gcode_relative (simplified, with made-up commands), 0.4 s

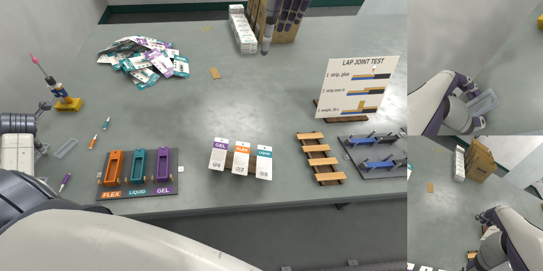R 583 68 402, 0 0 -100, 100 0 0, 96, tips 15 -12 123, 21 106 124, 4 106 125, -13 107 122, -28 104 102. L 224 731 21, 0 2 -100, 18 -98 -2, 36, tips 15 -21 125, 24 -72 126, 6 -73 125, -10 -40 66, -22 -39 59. Base. Camera 118 30 619, 55 24 -80, 40 -92 0

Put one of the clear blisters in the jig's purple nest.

T2 G91 G1 X0.5 Y-1.5 Z17.9 A0.0 B0.0 C-0.5 S33.5
T2 M100 (index) 0.1 0.1 0.1
T2 M100 (middle) 0.0 -0.3 0.1
T2 M100 (ring) 0.0 0.0 -2.2
